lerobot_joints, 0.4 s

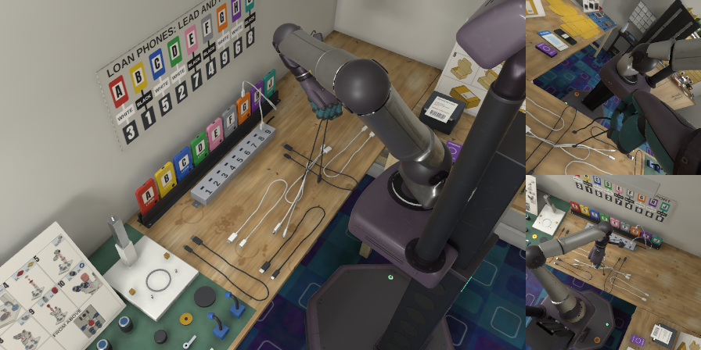R joints -61 38 -76 102 -161 -103 -33, 354 16 302, 0 0 -100, -99 -15 0, 0, tips 18 43 105, 19 55 109, 7 45 63, -10 43 56, -22 42 51. Torso joints 685. Base. Camera -175 811 1168, 45 -47 -76, -72 -69 0
{"j1.pos": -61.4, "j2.pos": 38.0, "j3.pos": -76.5, "j4.pos": 102.2, "j5.pos": -161.1, "j6.pos": -103.4, "j7.pos": -33.2, "grip.pos": 0, "thumb_x.pos": 17.7, "thumb_y.pos": 42.8, "thumb_z.pos": 105.4, "index_x.pos": 18.5, "index_y.pos": 54.8, "index_z.pos": 109.2, "middle_x.pos": 6.5, "middle_y.pos": 44.6, "middle_z.pos": 62.8, "ring_x.pos": -9.7, "ring_y.pos": 43.3, "ring_z.pos": 55.7, "little_x.pos": -21.9, "little_y.pos": 41.8, "little_z.pos": 50.8, "t1.pos": 685.2, "forward.pos": 0.0, "left.pos": 0.0, "turn_left.pos": 0.0}

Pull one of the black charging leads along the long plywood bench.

{"j1.pos": -51.4, "j2.pos": 38.3, "j3.pos": -75.1, "j4.pos": 94.1, "j5.pos": -162.8, "j6.pos": -104.9, "j7.pos": -38.3, "grip.pos": 0, "thumb_x.pos": 19.8, "thumb_y.pos": 53.7, "thumb_z.pos": 98.4, "index_x.pos": 21.6, "index_y.pos": 41.7, "index_z.pos": 100.7, "middle_x.pos": 6.5, "middle_y.pos": 43.9, "middle_z.pos": 63.4, "ring_x.pos": -9.8, "ring_y.pos": 42.8, "ring_z.pos": 55.7, "little_x.pos": -21.2, "little_y.pos": 41.0, "little_z.pos": 51.6, "t1.pos": 685.2, "forward.pos": 0.0, "left.pos": 0.0, "turn_left.pos": 0.0}
